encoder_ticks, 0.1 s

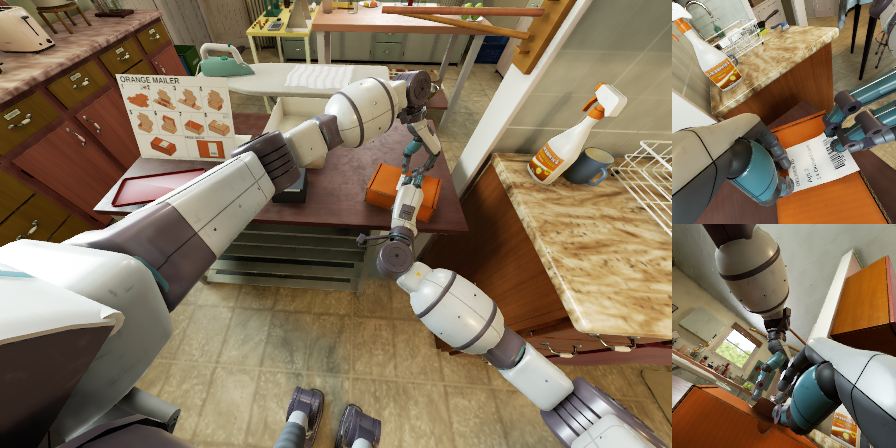R joints 48 31 -64 112 -63 -70 91, 710 -39 117, 90 -6 -43, 43 -7 90, 22, tips 21 36 153, 29 78 154, 5 78 154. L joints 88 12 -60 59 79 -83 -45, 824 -38 100, -11 19 -97, -8 98 20, 14, tips 21 -42 153, 29 -75 155, 6 -77 156. Torso joints 490. Base. Head 18 55. Camera 176 23 625, 55 18 -82, 31 -95 0
2589,2402,1324,3324,1328,1252,3083,22,21,36,153,29,78,154,5,78,154,3048,2187,1363,2715,2947,1105,1541,14,21,-42,153,29,-75,155,6,-77,156,490,0,0,2048,2254,2673

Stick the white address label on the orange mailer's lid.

2589,2403,1324,3324,1328,1252,3084,22,21,36,153,29,78,154,5,78,154,3055,2184,1366,2711,2950,1092,1545,20,21,-41,153,29,-75,155,5,-88,161,490,0,0,2048,2254,2673
